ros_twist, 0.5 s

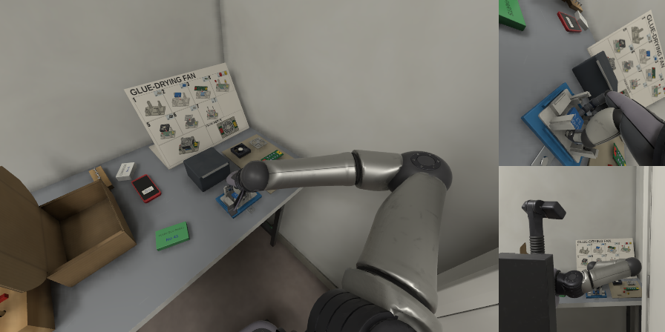R 470 -179 27, 4 -17 -98, 97 25 0, 17, tips 13 19 104, 12 60 106, 6 37 56, -8 35 50. Base. Head -27 44. Camera 123 -40 513, 64 -33 -70, -46 -89 0

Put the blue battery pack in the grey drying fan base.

twist: {linear: {x: -0.001, y: 0.000, z: 0.005}, angular: {x: 0.00, y: 0.00, z: 0.00}}
gripper: {position: 0.018}
thumb: {thumb_x: -0.002, thumb_y: -0.015, thumb_z: 0.002}
index: {index_x: -0.003, index_y: 0.016, index_z: 0.001}
middle: {middle_x: 0.000, middle_y: 0.000, middle_z: 0.000}
ring: {ring_x: 0.000, ring_y: 0.000, ring_z: 0.000}
cmd_vel: {linear: {x: 0.000, y: 0.000}, angular: {z: 0.000}}
head: {pan: 0.00, tilt: 0.00}
